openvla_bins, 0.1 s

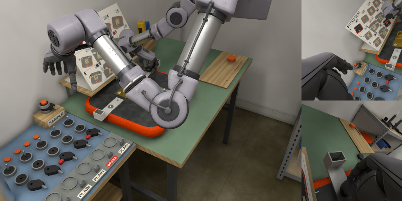R -11 -176 1540, 3 79 61, 99 -8 6, 31, tips 15 23 124, 23 70 125, 5 68 125, -12 43 56, -28 40 50. L -261 -68 888, -4 81 58, 51 52 -69, 96, tips 15 12 123, 26 -105 124, 5 -106 125, -16 -106 122, -40 -102 103. Base. Camera 893, -3 -79 -62

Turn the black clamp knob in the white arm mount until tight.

128 128 128 128 128 128 83 125 109 134 129 138 130 128 138 131 128 128 128 128 128 128 128 128 128 128 128 128 255 128 128 128 128 128 128 128 128 128 128 128 128 128 128 128 128 128 128
